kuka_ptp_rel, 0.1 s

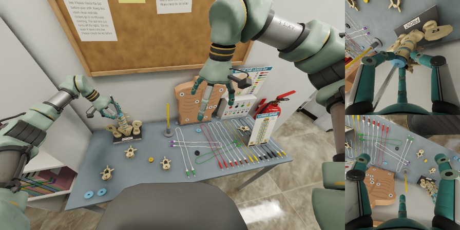R joints 110 32 -78 105 -118 135 118, 432 -133 1220, 0 0 -100, 0 100 0, 142, tips 0 -82 147, 71 41 147, -71 41 147. L joints 72 44 -62 62 -120 105 83, 611 323 993, 8 -40 -91, -19 89 -41, 38, tips 0 29 147, 22 -14 146, -22 -14 146. Torso joints 430. Base. Camera 109 0 1470, 72 -1 -69, -2 -100 0

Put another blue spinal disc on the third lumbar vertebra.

L: PTP_REL {A1 -0.01, A2 0.03, A3 0.01, A4 0.05, A5 0.00, A6 0.00, A7 0.02}
L: GRIP(62.4)
L: SET_index({index_x 2.4, index_y -0.9, index_z 0.3})
L: SET_middle({middle_x -2.3, middle_y -1.3, middle_z -0.2})
